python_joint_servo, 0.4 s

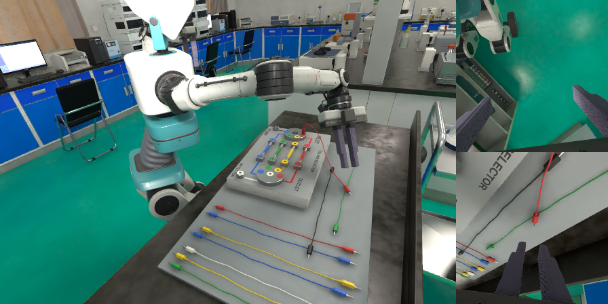R joints 114 56 -127 83 -102 97 -51, 463 -546 108, -17 -55 -82, 96 -28 -1, 21. L joints 158 73 -112 123 -49 115 -124, 260 320 306, 0 0 -100, 0 100 0, 128. Torso joints 304. Base. Camera -91 -968 558, 31 79 -52, 91 -41 -8
right.servo_j([1.987, 0.973, -2.224, 1.444, -1.772, 1.694, -0.897])
right.gripper.move(0.021)
left.servo_j([2.753, 1.276, -1.951, 2.151, -0.850, 2.005, -2.165])
left.gripper.move(0.128)
torso.move(0.304)
base.move(0.000, 0.000, 0.000)

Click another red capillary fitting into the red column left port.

right.servo_j([1.961, 0.993, -2.205, 1.443, -1.787, 1.672, -0.899])
left.servo_j([2.752, 1.276, -1.952, 2.153, -0.851, 2.004, -2.164])
